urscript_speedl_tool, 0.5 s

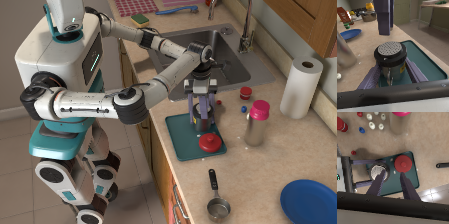R 135 914 974, 14 99 1, -16 4 -99, 45. L 134 1009 1019, 2 43 -90, -100 -1 -3, 68. Base. Camera 1049, 0 69 73, 100 0 0

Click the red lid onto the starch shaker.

speedl(in_tool([0.013, 0.094, 0.007, 0.15, 0.49, -0.46]), a=5) # right
rq_move(165) # right
speedl(in_tool([0.000, 0.000, 0.000, 0.00, 0.00, 0.00]), a=5) # left
rq_move(137) # left
set_base([0.000, 0.000, 0.000])
